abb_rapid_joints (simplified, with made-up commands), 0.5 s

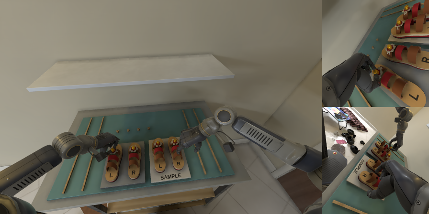R joints 51 71 -90 99 101 -71 -57, 399 -100 139, 0 0 -100, -17 99 0, 43, tips 15 7 125, 15 87 125, 7 43 74, -10 40 66, -22 39 59. L joints 88 69 -108 115 58 -47 10, 413 260 88, 0 0 -100, -91 42 0, 4, tips 17 -33 108, 18 -60 109, 6 -44 74, -10 -40 66, -21 -39 60. Torso joints 602. Base. Camera 115 5 669, 73 4 -68, 5 -100 0
T_ROB_R: MoveAbsJ [51.0,71.3,-90.2,99.1,101.4,-70.6,-56.5], v10, fine, tool0;
T_ROB_R: g_MoveTo 42.8;
T_ROB_R: Set_thumb [14.8,7.2,124.7];
T_ROB_R: Set_index [14.8,86.5,125.4];
T_ROB_R: Set_middle [6.6,43.5,73.8];
T_ROB_R: Set_ring [-10.0,40.3,66.2];
T_ROB_R: Set_little [-21.7,38.6,59.0];
T_ROB_L: MoveAbsJ [88.2,69.4,-108.3,115.0,57.8,-46.7,9.8], v10, fine, tool0;
T_ROB_L: g_MoveTo 3.9;
T_ROB_L: Set_thumb [16.9,-32.9,107.5];
T_ROB_L: Set_index [17.9,-59.8,109.1];
T_ROB_L: Set_middle [6.1,-43.8,74.0];
T_ROB_L: Set_ring [-9.7,-40.4,65.9];
T_ROB_L: Set_little [-21.2,-39.4,59.7];
Set_torso [602.0];
Set_base [0.0,0.0,0.0];

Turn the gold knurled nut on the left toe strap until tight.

T_ROB_R: MoveAbsJ [51.1,71.3,-90.2,99.2,101.4,-70.6,-56.5], v10, fine, tool0;
T_ROB_R: g_MoveTo 42.7;
T_ROB_R: Set_thumb [14.7,6.6,124.7];
T_ROB_R: Set_middle [6.6,43.5,73.9];
T_ROB_R: Set_ring [-10.0,40.2,66.3];
T_ROB_R: Set_little [-21.4,38.7,59.1];
T_ROB_L: MoveAbsJ [88.3,68.9,-108.2,115.3,56.1,-47.4,11.8], v10, fine, tool0;
T_ROB_L: g_MoveTo 0.0;
T_ROB_L: Set_thumb [17.9,-38.7,103.5];
T_ROB_L: Set_index [19.3,-53.6,105.4];
T_ROB_L: Set_middle [6.2,-43.9,68.3];
T_ROB_L: Set_ring [-9.7,-40.4,61.2];
T_ROB_L: Set_little [-20.2,-40.4,55.4];
Set_base [0.0,0.1,0.0];
